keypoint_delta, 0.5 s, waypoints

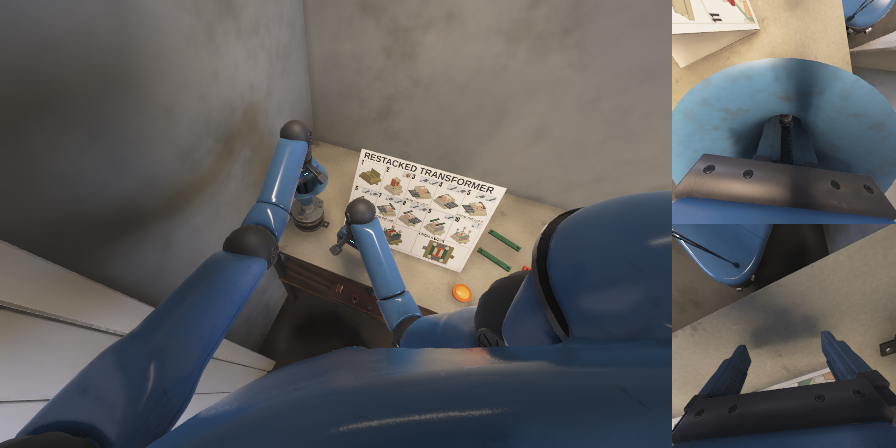R 62 755 376, 0 100 0, -81 0 59, 94. L -101 642 535, 0 100 0, -82 0 -58, 14. Base. Head -17 57. Camera 798, 0 84 54, 100 0 0

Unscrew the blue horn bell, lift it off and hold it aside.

R500500500501501501499500499 L500499502537499467464500526 B500500500
